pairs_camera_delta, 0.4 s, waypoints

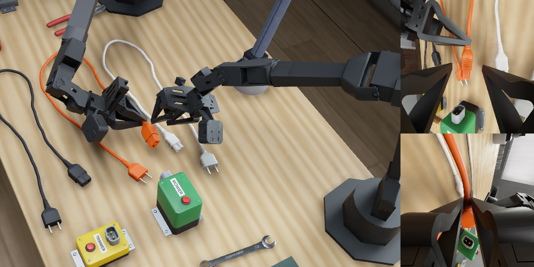R -134 -28 1234, 80 34 49, 57 -67 -48, 11. L -82 -26 1192, -65 46 61, 71 6 71, 44. Camera 1039, 10 -61 -79

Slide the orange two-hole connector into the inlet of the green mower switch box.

R: position x=+1 y=+1 z=-1 rotation rx=+0.6 ry=+1.2 rz=-1.2 grip=-5 | L: position x=-1 y=+0 z=+1 grip=-2
